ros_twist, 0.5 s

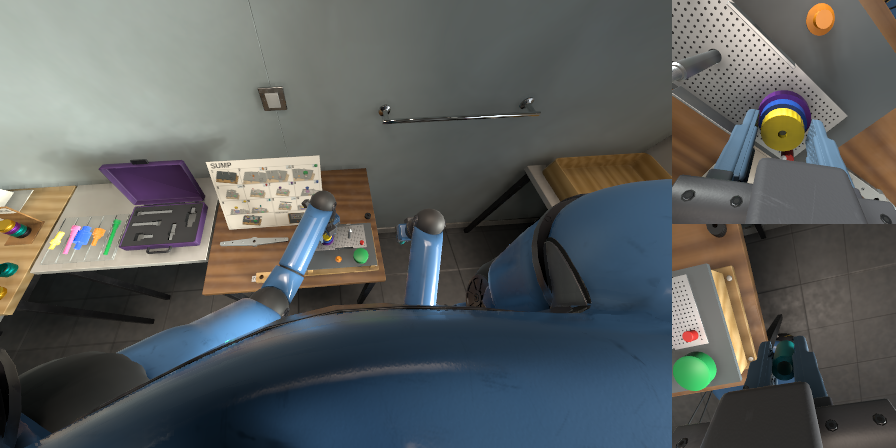R 367 -322 163, 24 -4 -97, -16 -99 0, 21. L 463 -60 111, 0 0 -100, -41 91 0, 49. Base. Camera 93 -14 905, 45 -10 -89, -22 -98 0

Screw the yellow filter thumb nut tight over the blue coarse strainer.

right_twist: {linear: {x: 0.000, y: 0.000, z: 0.000}, angular: {x: 0.00, y: 0.00, z: 0.00}}
right_gripper: {position: 0.000}
left_twist: {linear: {x: 0.001, y: 0.000, z: 0.001}, angular: {x: 0.00, y: 0.02, z: 2.04}}
left_gripper: {position: 0.049}
cmd_vel: {linear: {x: 0.000, y: 0.000}, angular: {z: 0.000}}
